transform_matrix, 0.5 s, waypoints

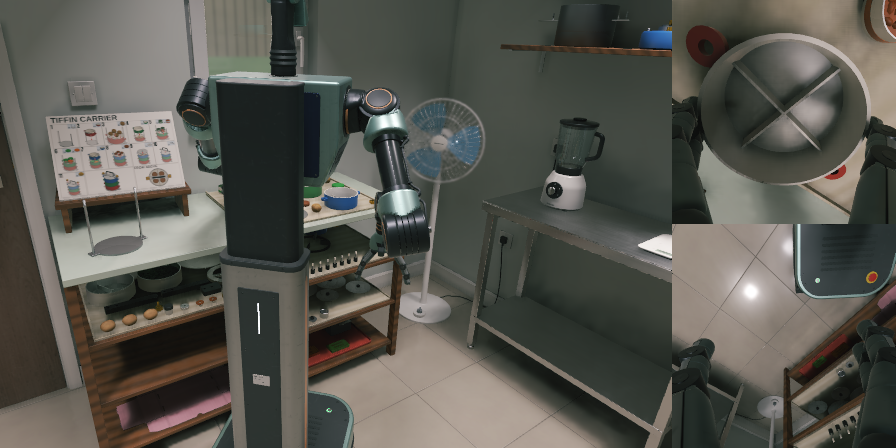R 161 -268 794, 0 0 -100, 0 100 0, 126, tips 0 -75 146, 12 74 147, -12 74 147. L 610 368 857, 0 0 -100, -11 -99 0, 126, tips 0 80 142, 12 -79 144, -12 -79 144. Base. Camera -1072 -365 1465, 91 18 -38, 21 -98 3
right matrix: -1.000 0.000 -0.002 0.161 0.000 1.000 0.000 -0.268 0.002 0.000 -1.000 0.794; gripper: 0.126; thumb: 0.000 -0.075 0.146; index: 0.012 0.074 0.147; middle: -0.012 0.074 0.147
left matrix: 0.994 -0.106 0.000 0.610 -0.106 -0.994 -0.002 0.368 0.000 0.002 -1.000 0.857; gripper: 0.126; thumb: 0.000 0.080 0.142; index: 0.012 -0.079 0.144; middle: -0.012 -0.079 0.144
base: 0.000 0.000 0.000

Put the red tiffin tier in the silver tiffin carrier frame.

right matrix: -1.000 0.000 -0.001 0.161 0.000 1.000 0.000 -0.268 0.001 0.000 -1.000 0.794
left matrix: 0.993 -0.119 0.001 0.610 -0.119 -0.993 0.001 0.368 0.000 -0.001 -1.000 0.868; gripper: 0.122; thumb: 0.000 0.061 0.150; index: 0.012 -0.061 0.150; middle: -0.012 -0.061 0.150
